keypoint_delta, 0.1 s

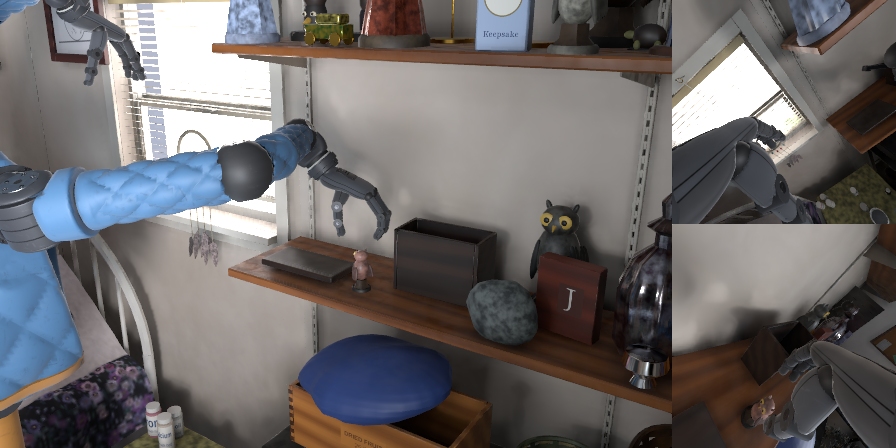R 42 435 1252, 7 100 -1, 97 -7 -22, 61, tips 17 8 124, 27 85 125, 6 86 124, -16 86 121. L -454 140 1374, 0 100 0, -59 0 -81, 96, tips 17 13 122, 29 -106 123, 6 -107 125, -18 -107 121. Camera 563, -1 32 95, 100 2 0

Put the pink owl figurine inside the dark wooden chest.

R501505497492500503500502501t500500500i500500500m500500500r500500500 L500500500500500500500500500
